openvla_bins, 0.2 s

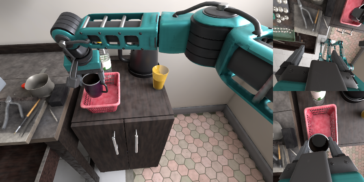R -160 -39 499, -5 45 89, 99 -12 11, 65. L -326 -9 269, 0 70 72, 100 -7 7, 94. Camera 487, 0 -70 -72

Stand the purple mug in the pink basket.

128 133 134 128 128 128 150 128 128 128 128 128 128 255
